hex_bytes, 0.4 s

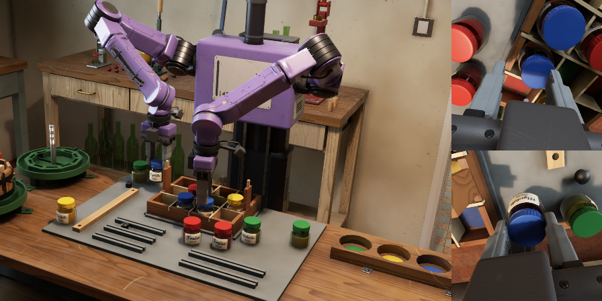R -166 682 1628, 0 100 0, -91 0 42, 43. L -20 685 1417, 0 100 0, 15 0 99, 51. Base. Camera 789, 2 36 93, 100 -6 0

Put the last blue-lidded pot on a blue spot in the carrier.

7AD4757A1800800800A618844DA80D7FD7FA6FE692800800800
